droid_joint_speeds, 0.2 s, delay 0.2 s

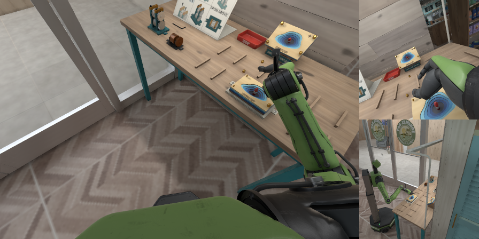R joints 9 45 122 -83 120, 555 -412 143, 83 6 -55, 7 -100 0, 19, tips 15 23 124, 15 70 125, 6 44 74, -10 40 66. Torso joints 659. Base. Head -8 58. Camera 122 -10 540, 52 -7 -85, -14 -99 0

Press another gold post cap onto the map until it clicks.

[-0.01, 0.01, 0.03, -0.02, 0.02, 0.80, 0.000, 0.000, 0.000, 0.000, 0.000, 0.000, 0.000, 0.000, 0.000, 0.000, 0.000, 0.000, 0.000, 0.033, 0.000, -0.03, 0.00, 0.00]
